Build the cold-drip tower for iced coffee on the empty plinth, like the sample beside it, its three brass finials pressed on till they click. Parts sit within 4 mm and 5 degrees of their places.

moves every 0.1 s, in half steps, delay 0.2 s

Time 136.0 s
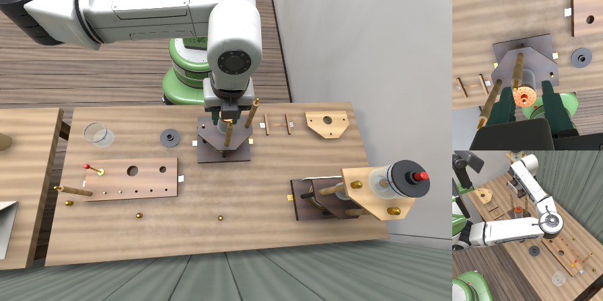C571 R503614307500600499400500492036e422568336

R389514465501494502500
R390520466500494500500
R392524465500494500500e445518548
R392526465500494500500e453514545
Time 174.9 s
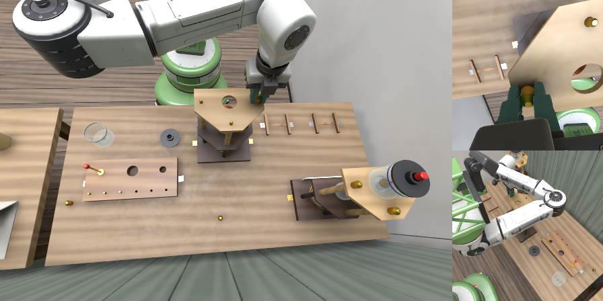C571 R528623328500600500400500494018e443565316

hold
R500502500500500500510
hold
hold
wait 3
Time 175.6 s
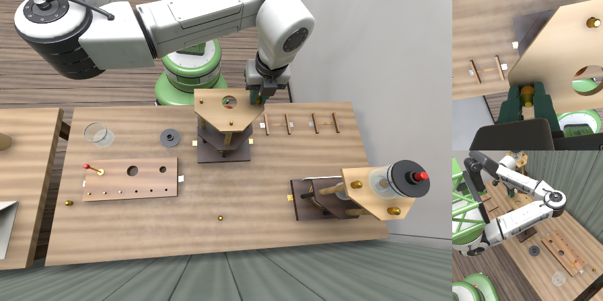C571 R528624328501600500400501494022e443566316

R501490502
R501476502
R500468500
R500466500
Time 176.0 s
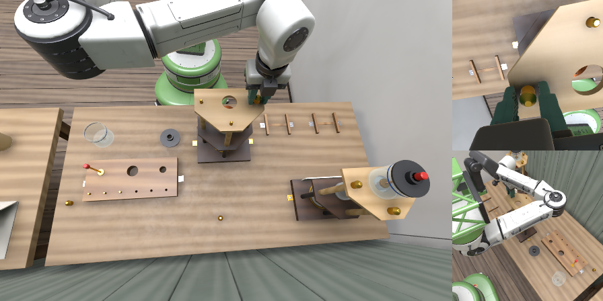C571 R528623328500600500400500494028e443565316

R500474500
R500486500
hold
hold
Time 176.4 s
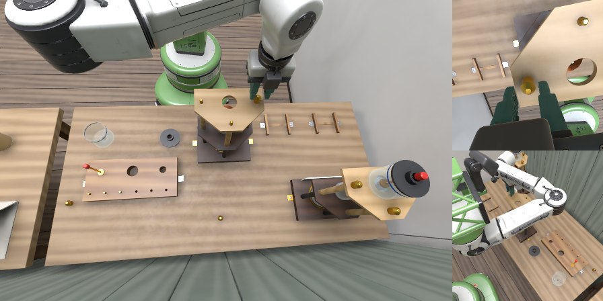C571 R528617328501600500400501494028e443562316

R500500500500500500472
hold
hold
hold
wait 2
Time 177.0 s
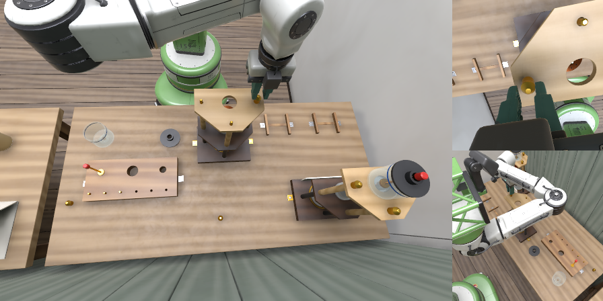C571 R528617328501600500400501494016e443562316

hold
hold
R501504502
R501516502
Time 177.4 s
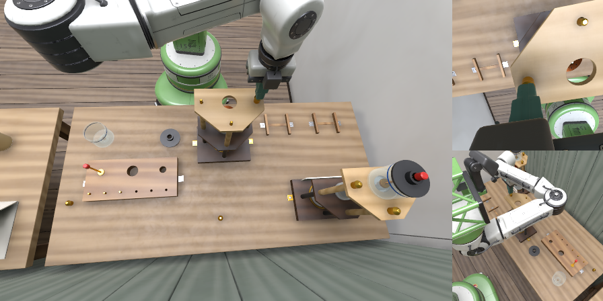C571 R528617328501600500400501494000e443562316

R500528500e497510499
R498534501
R498542501
R497542502
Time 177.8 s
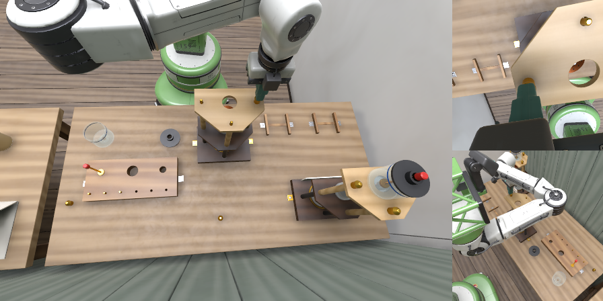C571 R529618328501600499400501494000e443563316

hold
hold
hold
R497512502
R497482502
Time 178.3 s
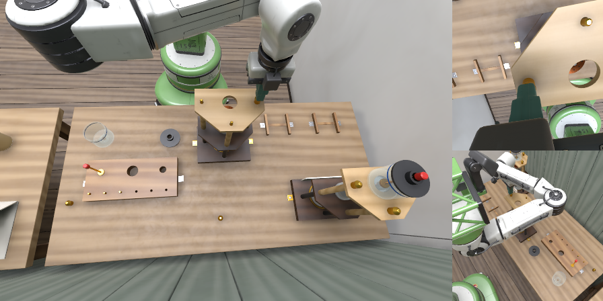C571 R529619328501600499400501494000e443562316

R498452501
R498434501
R500456500
R500482500
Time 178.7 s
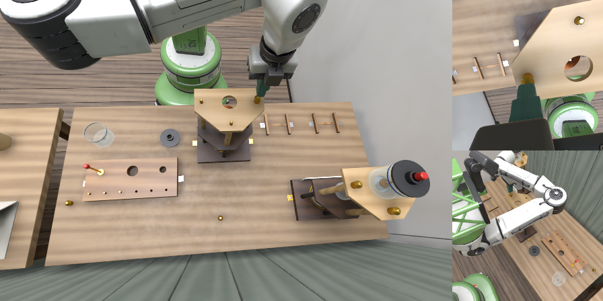C571 R528612328501600500400501494000e443560316

hold
R500500500
hold
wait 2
B505496500
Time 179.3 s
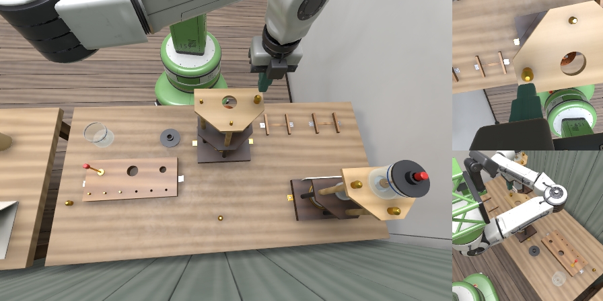C571 R528609328501600500400501494000e443557316

B513490500
B521485500
B527480500
B530477500
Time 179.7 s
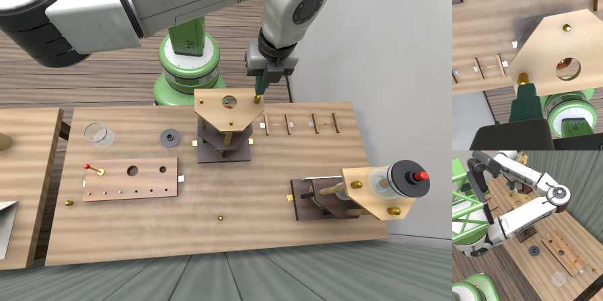C571 R525609325500600500400500494000e441557314

B531477500
B528479500
B523483501
B516488500
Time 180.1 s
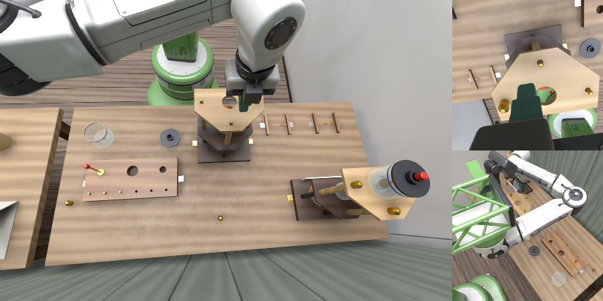C571 R515609312501600500400501494000e431557302

B508494500
hold
hold
hold
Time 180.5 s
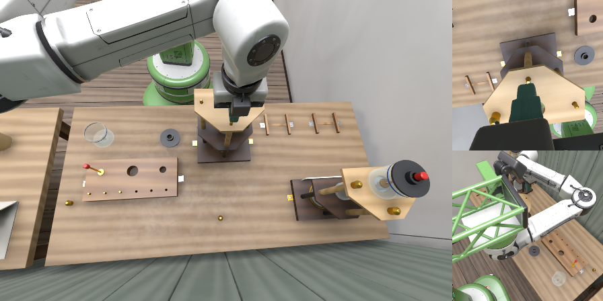C571 R510609307501600500400501494000e425557295

hold
hold
R499518484500502500540
R497538466500504500500
R497560447500506500500
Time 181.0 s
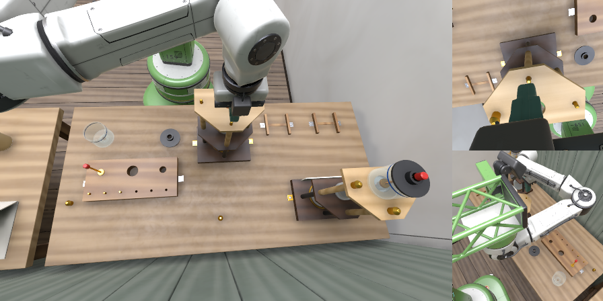C571 R510609307501600500400501494000e425557295

R495574434500506500500
R495584427500508500500
R495586427500508500500e496544500
R497586428499508498500
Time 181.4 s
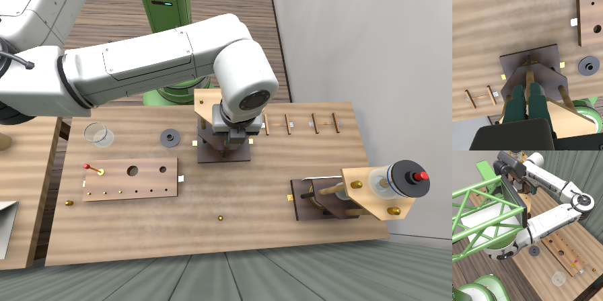C571 R509622295500600501400500498013e423565295

R497586428497508499500
R498588430498508501500
R498588430500508500500e517546504
R497590433499508498500e518546505
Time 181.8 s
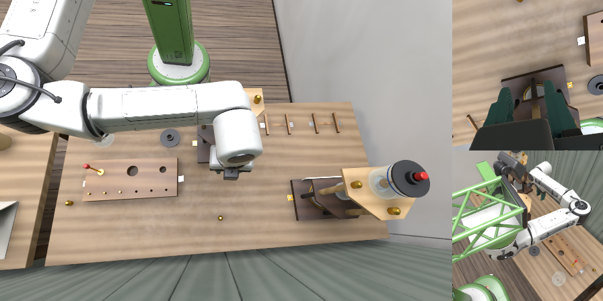C571 R509641280500600500400500504040e423575295

R496590436497508499500e525546505
R498594437497508499500e530548507
R498594437499508498500e536548508
R497594440499508498500e544550509
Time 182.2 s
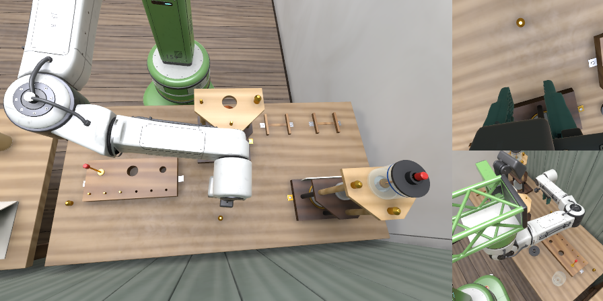C571 R508660266500600500400500510040e428585296

R497596444500508500500e550550515
R499600451497508499500e556548516
R500598460497508499500
R500582474497508499500
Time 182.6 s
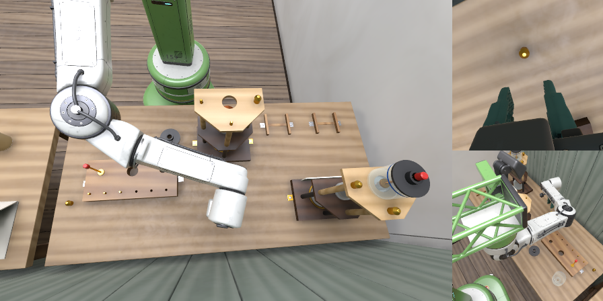C571 R507680254500600501401500515040e437595298

R501560487
R501532494500502500500
hold
hold
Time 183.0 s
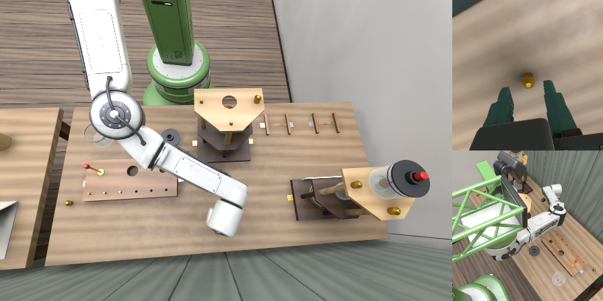C571 R507696249500600500402500519040e447604302

hold
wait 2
R500518500
R498538501499502498460
R499546503
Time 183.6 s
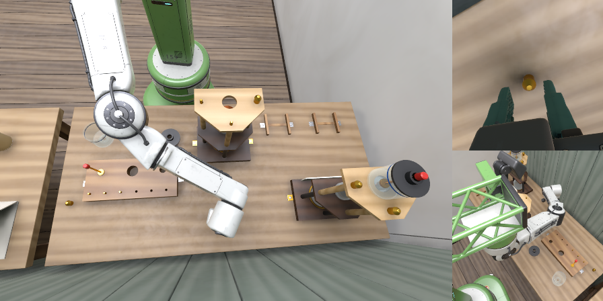C571 R507697249500600500402500520040e449605303

R499538503
R501522502
hold
hold
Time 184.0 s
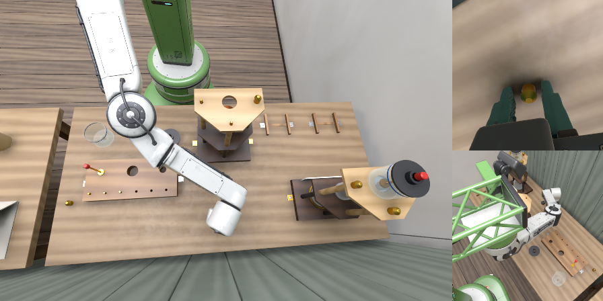C571 R507705249501600500402501520026e454610306

hold
hold
R500476500
R500450500e467470478
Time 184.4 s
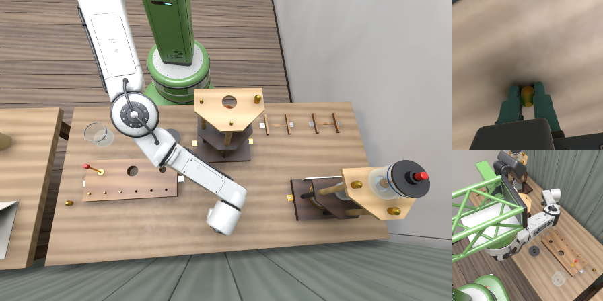C571 R507706249501600500402501520018e454610306

R498420501e452456469
R499404506e449448469
R500392507e450442470
R500390512
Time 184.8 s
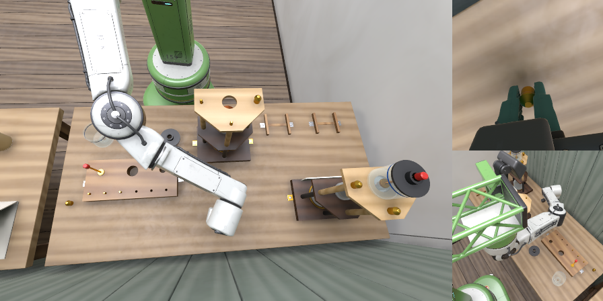C571 R507694249501600499402501520018e447605303

R500392514
R499392517
R502392522e471442485
R503394527e471438488
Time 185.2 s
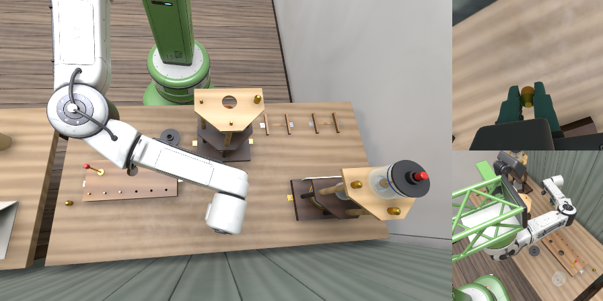C571 R507671251501600499402501520018e437594298

R503396534e475442490
R501398538e472446494
R502400547e480446494
R503406556
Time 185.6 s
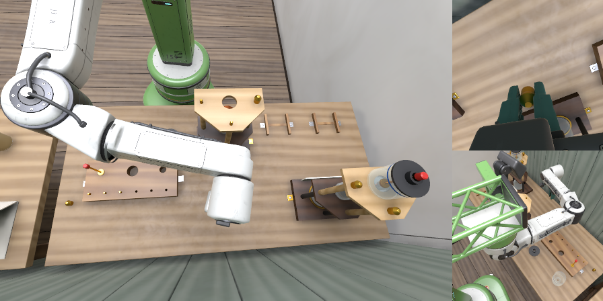C571 R507649257501600499402501520018e430582295

R504412564
R503420572
R506430582
R505440589e489458502
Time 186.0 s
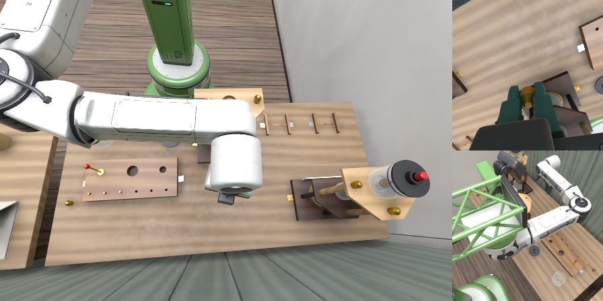C571 R507630269501600499402501520018e425572295

R506454598
R507466603
R509482606
R507494603
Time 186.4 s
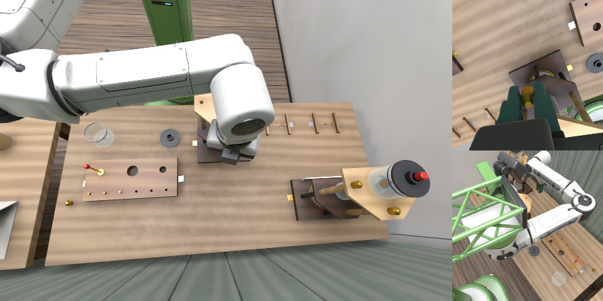C571 R508619289501600499402501520018e422564295

R507504584e513496499
R505508559
R502506532
hold
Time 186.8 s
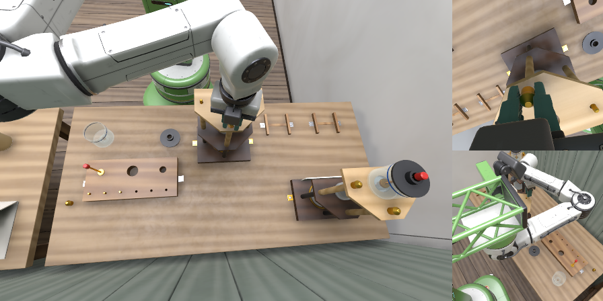C571 R510618307501600499402501520018e424562295

hold
hold
hold
R503510501
R504522500
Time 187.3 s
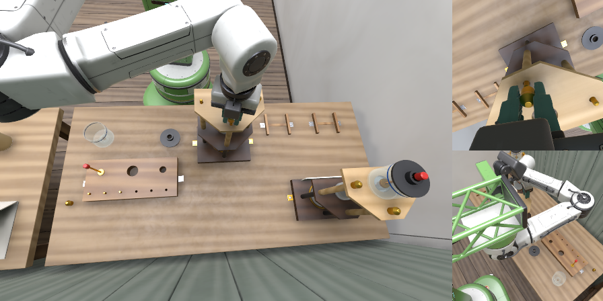C571 R510619310501600500402501520018e425563295

R503526501
R500522500
R500514500
hold
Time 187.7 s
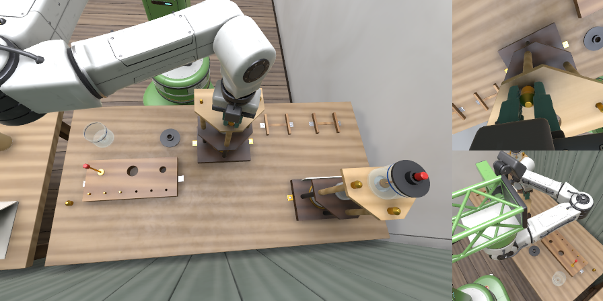C571 R510623310501600500402501520018e425565295

hold
R500502500500500500510
hold
hold
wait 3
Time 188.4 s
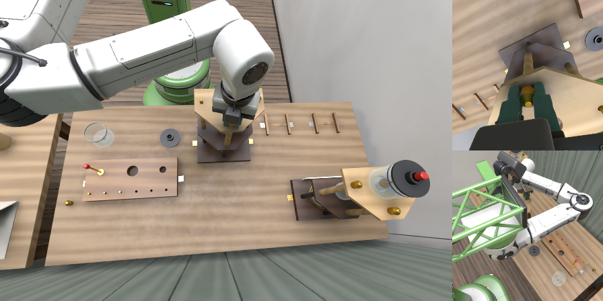C571 R510624310501600500402501520021e425566295

R501496502
R498484501
R498470501
R498466501
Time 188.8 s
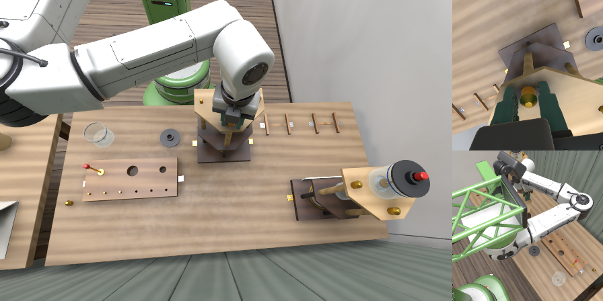C571 R510624310501600500402501520028e425566294

R500468500
R500480500
hold
hold
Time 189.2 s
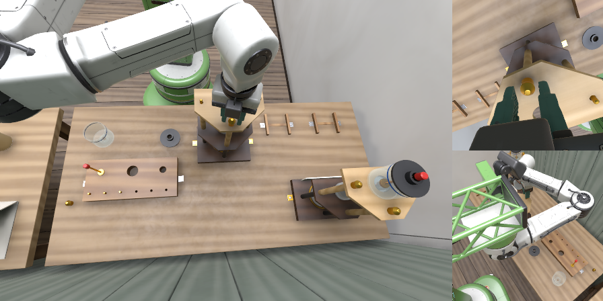C571 R510617310501600500402501520028e425563295

R500500500501500502472
hold
hold
hold
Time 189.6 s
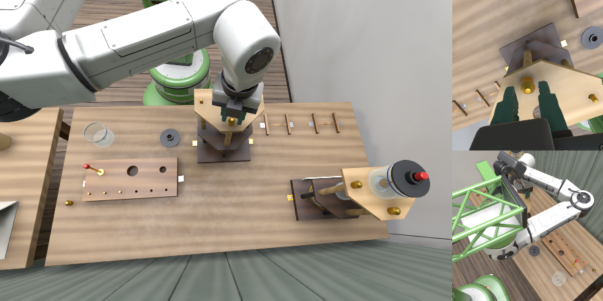C571 R510617310500600500402500520028e425562295

hold
hold
hold
R498510501
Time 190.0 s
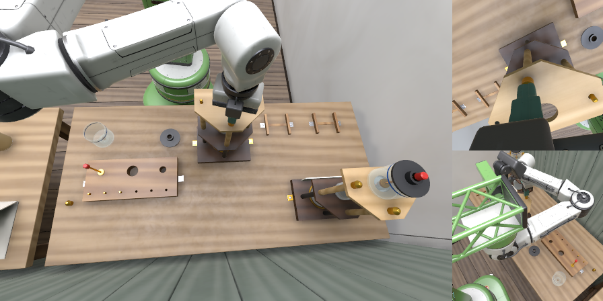C571 R510617310500600500402500520000e425562295

R498522501
R500532500
R500540500e497516499
R498542501
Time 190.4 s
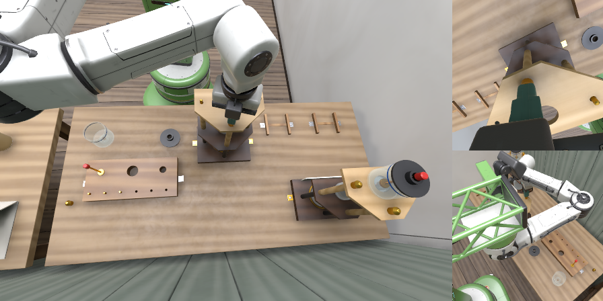C571 R510618310501600500402501520000e425563295

R495542503
R502502499500500500510
R502502499500500500505
hold
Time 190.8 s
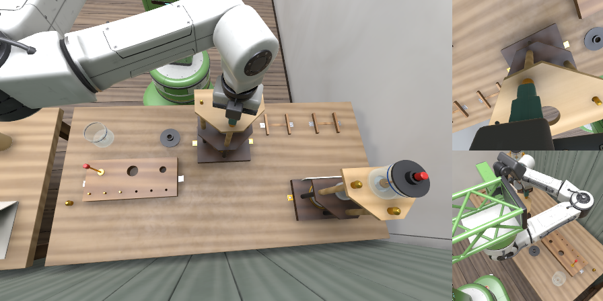C571 R510618310501600499402501520000e425563295

hold
hold
R500500500
R500496500
